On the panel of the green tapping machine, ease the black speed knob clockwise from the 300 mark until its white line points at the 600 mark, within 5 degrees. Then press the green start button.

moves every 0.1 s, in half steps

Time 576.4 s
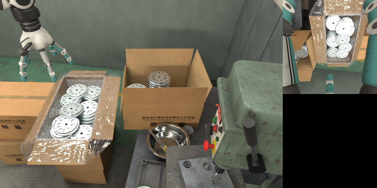C544 R411615408500600500443500582158t500410647i585472647m553573647r447573647l415472647e331544346

R499498496
Ri502499499l498499499
Ri510497495l490497495
Ri519494489l481494489
Ri518494489l482494489
Ri516495489l484495489
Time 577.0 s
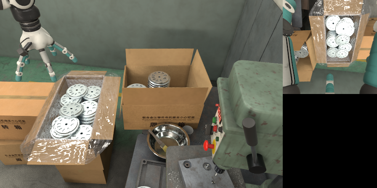C544 R411615408500600500443500582158t500410647i603466637m553573647r447573647l397466637e331544346

Ri512496491l488496491
hold
hold
hold
R499504496
R499516496e500518500
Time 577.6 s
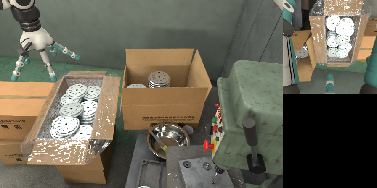C544 R411615408500600500443500582158t500410647i613463629m553573647r447573647l387463629e331544346

R499532496e500536500
R500544498e500544500
R500550498e500542500
R499546496e500540500
R499538496e500540500
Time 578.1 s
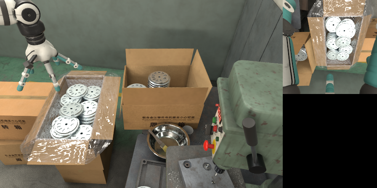C544 R411627408500600500443500582158t500410647i613463629m553573647r447573647l387463629e331555346

R499534496e500540500
R499532496e500540500
R499522496e500538498
hold
hold
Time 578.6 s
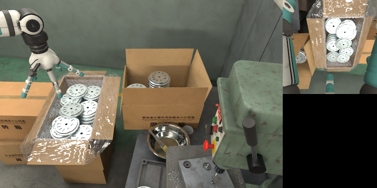C544 R411635408500600500443500582158t500410647i613463629m553573647r447573647l387463629e331564346

hold
hold
hold
R515504494500500494500t500503500m499498500r501498500
R534508487499500488500t500506500m497495500r503495500
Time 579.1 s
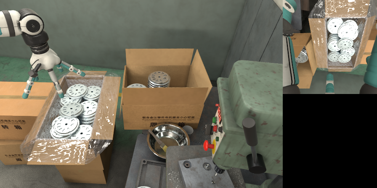C544 R414635408503600500443502582158t500412647i613463629m552571647r448571647l387463629e331564346

R557512479497500478500t500509500m495493500r505493500
R578516476495500470500t500510500m494492500r506492500
R590520473496500466500t500509500m494492500r506492500
R596522472495500464500t500507500m494492500r506492500
R597520469495500464500t500505500m494491500r506491500
